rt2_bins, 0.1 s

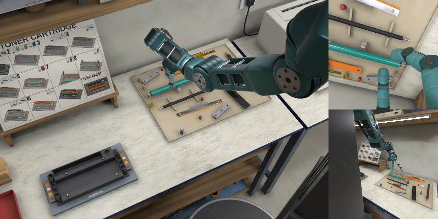R 523 -181 152, -3 -2 -100, 65 76 -3, 90, tips 0 -116 131, 19 11 153, -19 11 153. Base. Camera 11 634 1252, 34 -49 -80, -81 -59 3

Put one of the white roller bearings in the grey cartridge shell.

0 130 118 128 128 128 149 100 128 128 128 128 128 128 128 128 128 128 128 128
